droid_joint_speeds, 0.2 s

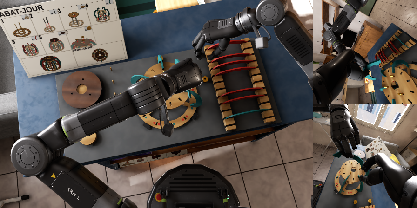R joints 95 14 -73 58 122 -77 -28, 513 50 350, -29 20 -94, 19 97 14, 16, tips 15 32 125, 24 63 126, 7 62 125, -10 41 63, -21 39 56. L joints 101 55 -76 123 85 -57 -7, 442 111 358, 46 -2 -89, -28 95 -16, 0, tips 15 -37 124, 24 -51 126, 6 -53 125, -10 -42 56, -22 -42 51. Torso joints 320. Base. Camera 138 190 1165, 27 1 -96, 0 -100 -1

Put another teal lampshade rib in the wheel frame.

[-0.42, 0.80, -0.04, 0.86, -0.23, 0.92, 1.04, 0.83, 0.000, 0.000, 0.000, 0.000, 0.000, 0.000, 0.000, 0.000, 0.000, 0.000, 0.001, 0.007, 0.001, -0.001, 0.006, 0.11, 0.42, -0.09, 0.38, -0.71, -0.49, 1.33, 1.00, 0.000, 0.000, 0.000, 0.000, 0.000, 0.000, 0.000, 0.000, 0.000, 0.000, 0.000, 0.000, 0.000, 0.000, 0.000, 0.003, 0.000, 0.000, 0.00]
